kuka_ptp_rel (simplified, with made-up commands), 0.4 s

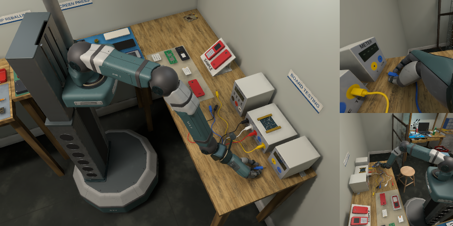R joints 27 79 76 -41 70, 740 -300 811, 83 21 -51, 26 -97 2, 6, tips 17 32 125, 16 61 125, 7 43 74. Torso joints 692. Base. Camera 394 -763 1908, -1 56 -83, 100 -1 -2

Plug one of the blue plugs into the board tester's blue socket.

GRIP(0.0)
SET_thumb({thumb_x 0.0, thumb_y 4.5, thumb_z 0.4})
SET_index({index_x 0.1, index_y -4.8, index_z 0.3})
